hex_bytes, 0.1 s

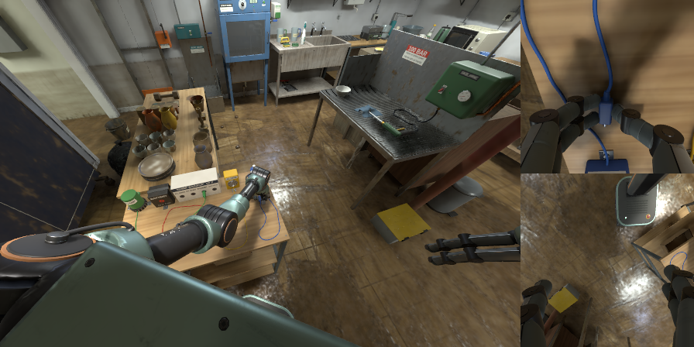R 391 336 68, 0 100 0, -95 0 31, 126, tips 0 -75 146, 12 74 147, -12 74 147. L -5 805 497, -2 99 14, -99 0 -16, 11, tips 0 12 145, 12 -15 146, -12 -16 146. Base. Camera 824, 0 77 64, 100 0 0

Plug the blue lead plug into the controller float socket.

8008008008008008000008008008008008008008008008007EA82F769800800800FFF8007CA7BC80083B7CC80083C7CB800800800
